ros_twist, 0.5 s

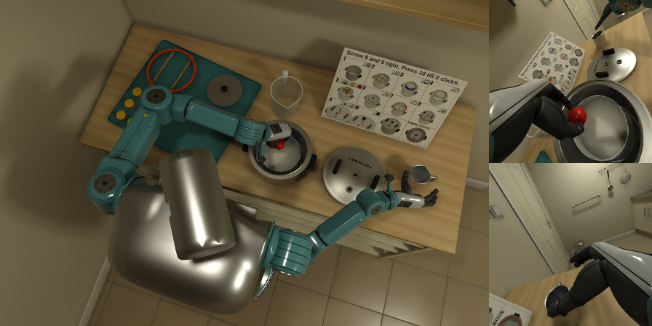R 422 -603 156, 84 -29 -45, -33 -94 0, 92, tips 15 -7 124, 21 101 125, 4 100 125. L 404 -114 197, 0 0 -100, -72 69 0, 18, tips 15 -23 125, 15 -70 125, 6 -44 65. Base. Camera -42 -202 1395, 27 14 -95, 32 -95 -5

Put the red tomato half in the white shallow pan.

right_twist: {linear: {x: 0.000, y: 0.000, z: 0.000}, angular: {x: 0.00, y: 0.00, z: 0.00}}
right_gripper: {position: 0.093}
right_thumb: {thumb_x: 0.000, thumb_y: 0.000, thumb_z: 0.000}
right_index: {index_x: 0.000, index_y: 0.000, index_z: 0.000}
right_middle: {middle_x: 0.000, middle_y: 0.000, middle_z: 0.000}
left_twist: {linear: {x: -0.004, y: -0.014, z: 0.003}, angular: {x: 0.01, y: 0.00, z: -0.02}}
left_gripper: {position: 0.003}
left_thumb: {thumb_x: 0.000, thumb_y: 0.000, thumb_z: 0.000}
left_index: {index_x: 0.000, index_y: 0.000, index_z: 0.000}
left_middle: {middle_x: 0.000, middle_y: -0.002, middle_z: -0.002}
cmd_vel: {linear: {x: 0.000, y: 0.000}, angular: {z: 0.000}}
